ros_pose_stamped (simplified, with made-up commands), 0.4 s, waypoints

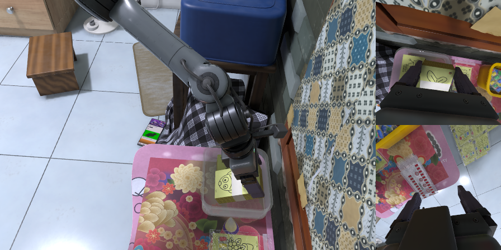R 463 -43 430, 0 0 -100, 0 -100 0, 94. L 587 349 398, 41 14 -90, 33 -94 0, 77. Camera 589 -76 1038, -25 60 -76, 91 41 1
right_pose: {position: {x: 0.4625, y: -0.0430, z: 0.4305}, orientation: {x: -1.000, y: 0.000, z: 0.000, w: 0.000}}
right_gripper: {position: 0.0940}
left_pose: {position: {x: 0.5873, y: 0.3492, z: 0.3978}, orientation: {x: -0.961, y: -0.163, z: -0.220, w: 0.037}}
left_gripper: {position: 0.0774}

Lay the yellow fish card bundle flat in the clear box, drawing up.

right_pose: {position: {x: 0.4623, y: -0.0430, z: 0.4304}, orientation: {x: -1.000, y: -0.001, z: 0.000, w: 0.000}}
left_pose: {position: {x: 0.5860, y: 0.3511, z: 0.3575}, orientation: {x: -0.960, y: -0.168, z: -0.220, w: 0.036}}
left_gripper: {position: 0.0674}
